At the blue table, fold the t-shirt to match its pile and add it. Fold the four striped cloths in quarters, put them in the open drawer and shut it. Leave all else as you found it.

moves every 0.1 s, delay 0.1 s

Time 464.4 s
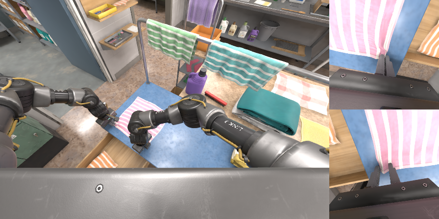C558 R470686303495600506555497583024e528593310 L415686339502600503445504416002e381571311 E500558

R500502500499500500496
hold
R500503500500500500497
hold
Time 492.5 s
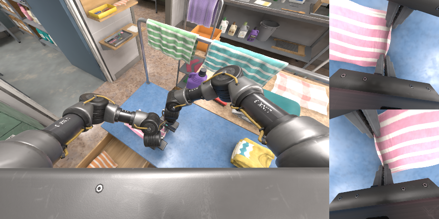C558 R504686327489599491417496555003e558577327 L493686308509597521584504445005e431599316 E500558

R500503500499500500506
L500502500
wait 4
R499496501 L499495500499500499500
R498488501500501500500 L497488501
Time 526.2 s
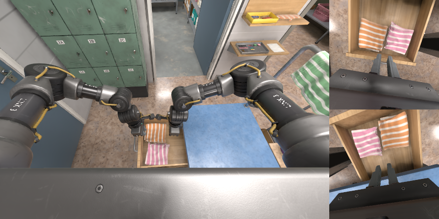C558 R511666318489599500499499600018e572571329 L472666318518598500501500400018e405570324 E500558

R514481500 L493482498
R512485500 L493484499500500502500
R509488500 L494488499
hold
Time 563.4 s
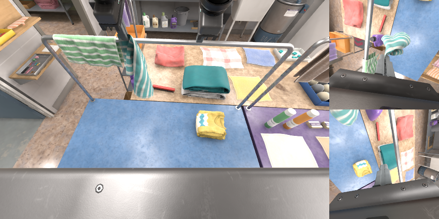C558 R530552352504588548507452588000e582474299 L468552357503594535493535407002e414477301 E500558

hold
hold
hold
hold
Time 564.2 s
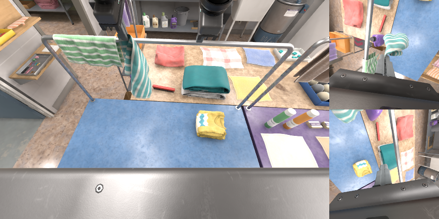C558 R530552352504588548507452588000e582474299 L468552357503594535493535407002e414477301 E500558

hold
hold
hold
hold
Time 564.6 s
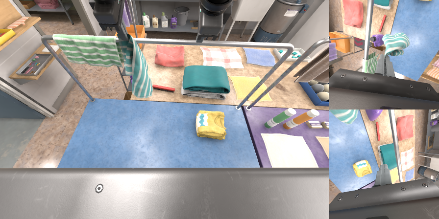C558 R530552352504588548507452588000e582474299 L468552357503594535493535407002e414477301 E500558

hold
hold
hold
hold
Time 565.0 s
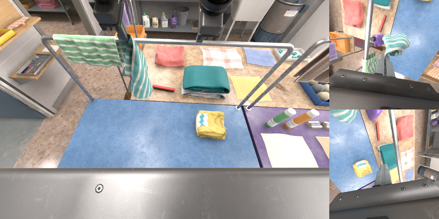C558 R530552352504588548507452588000e582474299 L468552357503594535493535407002e414477301 E500558

hold
hold
hold
hold
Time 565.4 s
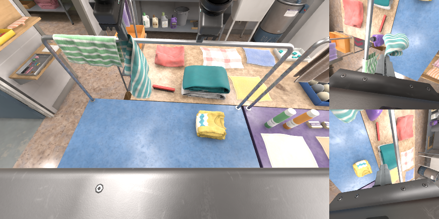C558 R530552352504588548507452588000e582474299 L468552357503594535493535407002e414477301 E500558

hold
hold
hold
hold
hold
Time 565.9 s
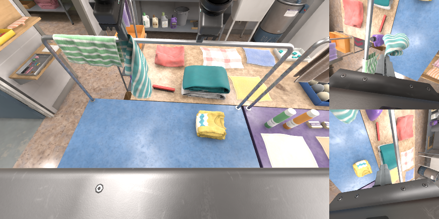C558 R530552352504588548507452588000e582474299 L468552357503594535493535407002e414477301 E500558

hold
hold
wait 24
R500503497499499505540 L500500499500503500500
R500506494498498511540 L500499499500507500500
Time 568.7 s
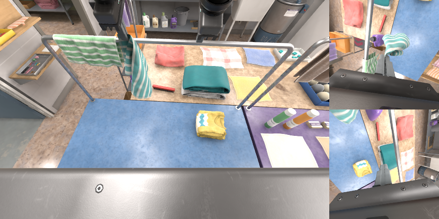C558 R530552352504588548507452588000e582474299 L468552357503594535493535407002e414477301 E500558

R500509492497498514540 L501499498500509500500
R501510492497498514540 L503499498500508500500
R500511491497498514538 L502499498500508500500
R498511490497498514500 L501499498500508500500
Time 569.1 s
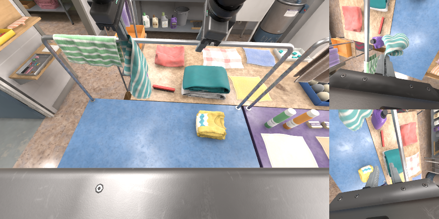C558 R529555350488589544512457589036e595479301 L468552356506594535483535408002e411478301 E500558

R497513489497498513500 L500499497500509500500
R497514489497497513500 L500499497500509500500
R497516488497497514500 L500499497500508500500
R498517488497498514500 L501499497500508500500
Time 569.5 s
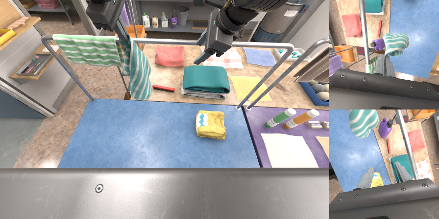C558 R529560345470586540517463591060e608488302 L469551355510594534472535411002e408478300 E500558

R498518488497498514500e528527500 L502499497500508500500
R497519487497498514500 L502498497500509500500
R496519487497497514500 L501498497500509500500
R495520487497497514500 L500499496500508500500
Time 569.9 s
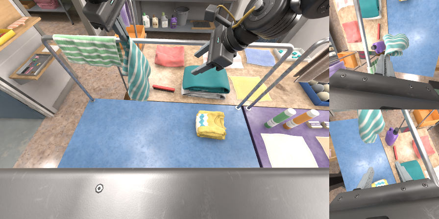C558 R527568340452580536521471593060e620500302 L469551354514594532461535415002e406479300 E500558

R495521488497498513500 L500499496500508500500
R495522489497498513500 L501499496500508500500
R495523489497497514500 L502498496500508500500
R494524488497497514500 L502499496500509500500
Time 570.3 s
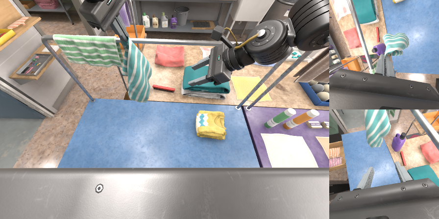C558 R525576336437571531523479595060e629515302 L470551352518594531452535420002e404480299 E500558

R493525488497498514500 L501498496500509500500e495500496
R492525488497498514500 L501498496500508500500e496499496
R491526489497498514500 L501498496500508499500e496500497
R489526489497498514500 L501499496500508500500
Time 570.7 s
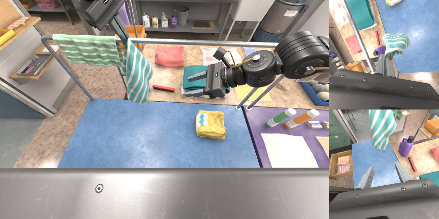C558 R522586331423558526523488597060e636533301 L470550351521594528442535426002e402479298 E500558

R489526490497498514500 L501499497500508500500
R488525491497498513500e502540496 L501499497500509500500
R488524492497497513500e498535498 L501499496500509500500
R486523493497497514500 L500499496500508500500
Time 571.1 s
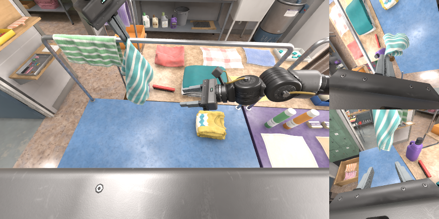C558 R518597327412543521521496598060e638551299 L471549349525593526434536434002e400480297 E500558

R486521494497498514500 L500498496500508500500
R487519495497498514500 L501498496499509500500
R487516498497498514500 L502498496500509500500
R487514499497498514500 L502499497500508500500
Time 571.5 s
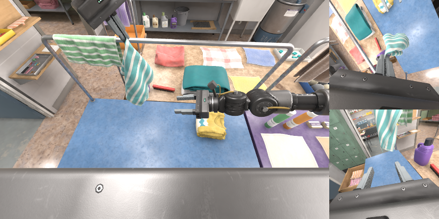C558 R513606324405526516518504598060e636566298 L471549348528594522426535442002e399480297 E500558

R486512500497498514500 L501499497500508500500
R484510500497498514500 L500499497500508500500
R483509501497498513500 L500499497
R483508501497498513500 L500499497
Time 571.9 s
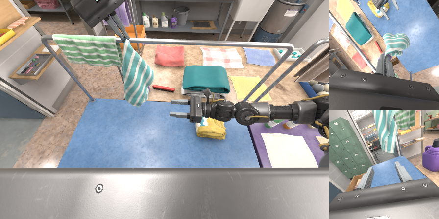C558 R506611324401507512513512598060e630579298 L472548347530594519420535451002e398481297 E500558

R484507501497498514500 L501499497
R485506501497498514500
R486506501497499514500e477527500 L501499498
R486504502497499513500e476526499 L500499498
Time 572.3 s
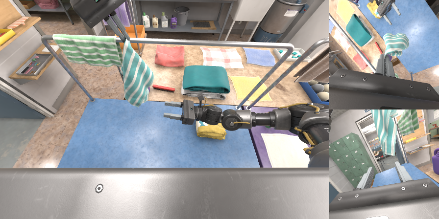C558 R500614325401489509507518598060e622591299 L472548346530593519420535452002e398481297 E500558

R487504501497498513500e476527496 L500499498
R489502501498498513500e478526494
R493502500499499508500
R498500501499500503500 L501500499
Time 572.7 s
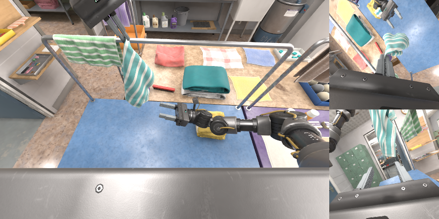C558 R495616325405470507501522597060e613602297 L472548345530594519420535452002e398480296 E500558

R501500500
hold
hold
hold
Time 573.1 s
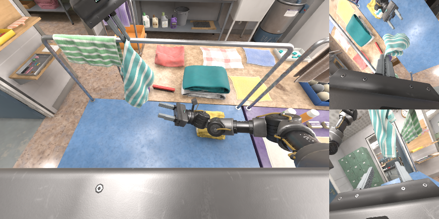C558 R494616326406468508500523597060e611603297 L472548345530594519420535452002e398480297 E500558

hold
hold
hold
hold
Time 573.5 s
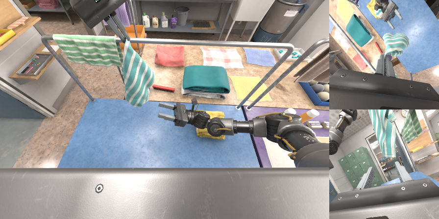C558 R494616326406468508500523597060e611603297 L472548345530594519420535452002e398480297 E500558

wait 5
R500500500
hold
hold
hold
hold
R498501500501500502495
R495502500502500503500
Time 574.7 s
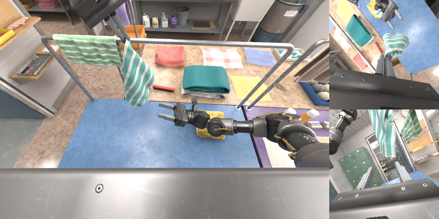C558 R494616326406468508500523597060e611603297 L472548345530594519420535452002e398480297 E500558

R492503500503500504500
R491503500503501504495
R489503500502501504500
R488502500502501503495
